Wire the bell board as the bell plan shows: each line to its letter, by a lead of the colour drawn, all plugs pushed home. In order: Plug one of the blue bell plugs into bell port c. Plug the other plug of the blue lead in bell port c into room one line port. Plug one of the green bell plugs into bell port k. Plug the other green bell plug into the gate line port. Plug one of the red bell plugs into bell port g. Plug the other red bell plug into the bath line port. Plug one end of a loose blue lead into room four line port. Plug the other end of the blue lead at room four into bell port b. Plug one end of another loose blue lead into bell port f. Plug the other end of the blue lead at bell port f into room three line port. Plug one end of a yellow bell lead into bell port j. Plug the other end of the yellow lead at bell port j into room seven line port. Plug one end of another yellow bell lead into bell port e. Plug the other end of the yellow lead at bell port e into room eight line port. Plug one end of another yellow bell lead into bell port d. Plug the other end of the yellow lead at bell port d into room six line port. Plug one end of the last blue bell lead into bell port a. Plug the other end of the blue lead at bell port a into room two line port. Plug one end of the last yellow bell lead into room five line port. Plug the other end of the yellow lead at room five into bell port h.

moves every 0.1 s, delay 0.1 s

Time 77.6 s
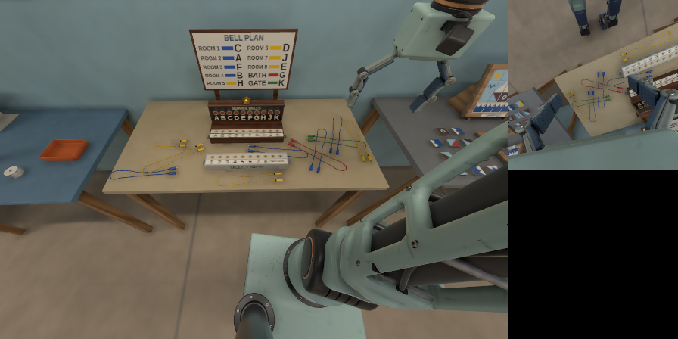C557 R579564344500600501401500513138e541494265

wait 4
R497502503502495500460
R492506508505490500460
R481514519507485500460
R471522531509481500460
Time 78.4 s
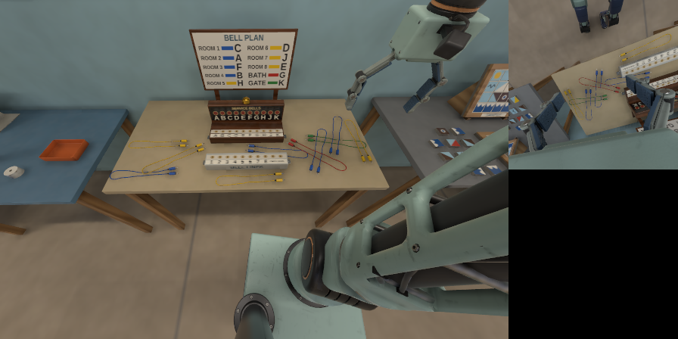C557 R578565346500600504400500505127e541494264

R465526538510481500460
R463528540509482501460
R462530541509481503460
R462530540509481504460
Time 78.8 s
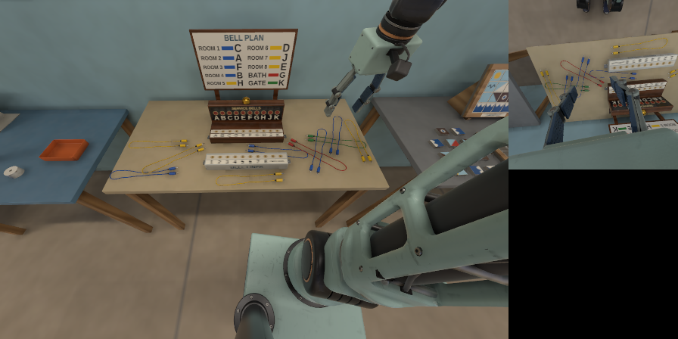C556 R564576361497599516403500478070e540494267

R461530538510481504463
R460531536510480505500
R460532535509480506500e498506530
R460533534509479506500
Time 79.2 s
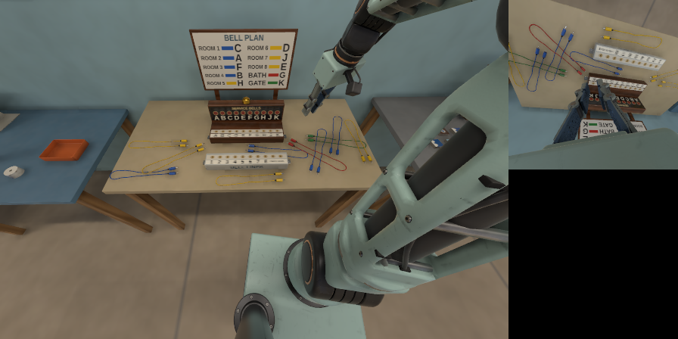C557 R547589378485595526413500450019e541496278

R459533531509479507500
R458535527509478508500
R457537525508477509500
R456536522507477510500
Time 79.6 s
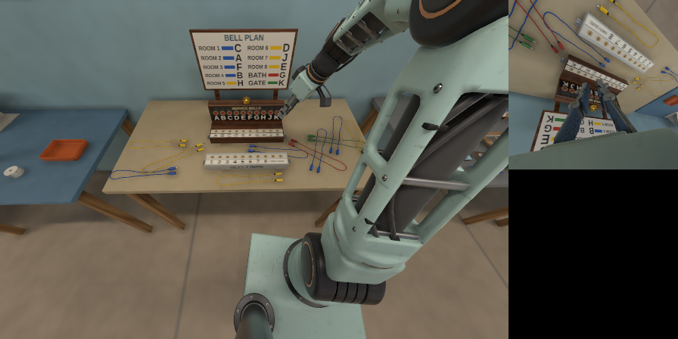C557 R528604392466590529434500425019e541501295

R455538520507476511500
R458540518506477512500
R467541515504481510500
R476543511503485508500
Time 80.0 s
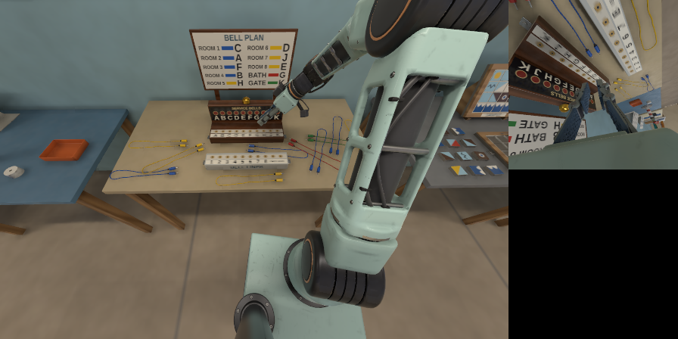C557 R509621400444581520465499406019e547513315

R484544507503488507500
R492542504502492505500
R498534502501495503500
R499526500501497502500
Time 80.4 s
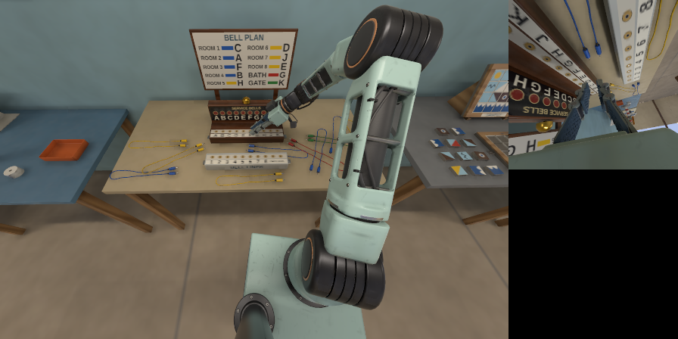C557 R502640404434575511483499401019e552529331

R500514500
hold
hold
R500500500500500500500
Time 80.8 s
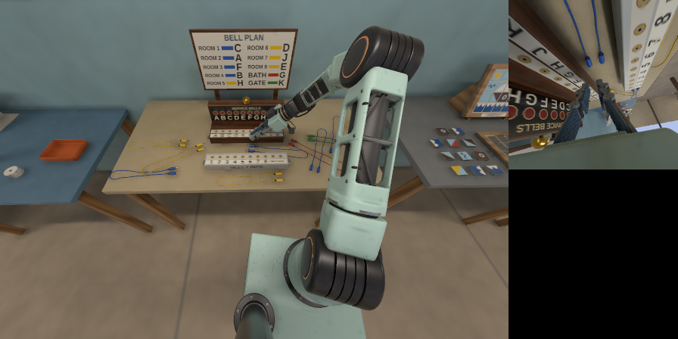C557 R502647404433573510486500401019e555534335

hold
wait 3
R500502499504499500500e499497498
R499504497507499499500e502495496
R499507497508499499500
